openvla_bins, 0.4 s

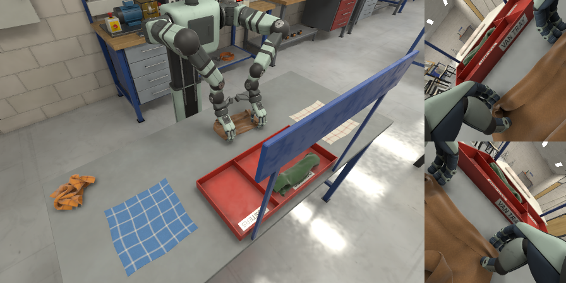R 83 -32 1075, 2 66 75, 52 64 -57, 29, tips 13 18 104, 18 60 106, 4 60 105, -11 61 102. L 230 -97 1138, -5 68 73, -55 -63 55, 37, tips 13 -14 104, 18 -65 105, 4 -65 105, -11 -65 102. Base. Camera 770, -1 -69 -72

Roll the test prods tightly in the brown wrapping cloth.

128 128 128 128 128 128 51 128 131 128 128 122 128 128 123 128 128 124 128 128 128 128 128 128 128 78 128 125 128 128 133 128 128 133 128 128 133 128 128 128 128
